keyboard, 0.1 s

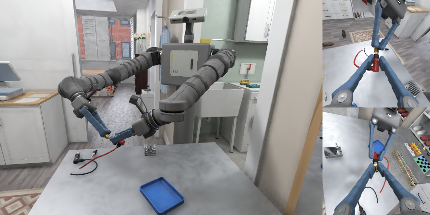R -208 293 618, 67 59 -45, -14 -50 -86, 8. L -157 307 599, -79 55 28, 34 2 94, 16. Camera 456, 1 29 96, 100 -3 0

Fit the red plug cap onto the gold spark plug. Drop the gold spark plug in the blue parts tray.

R> d3 f1 x8 L> a3 r1 w1 x16
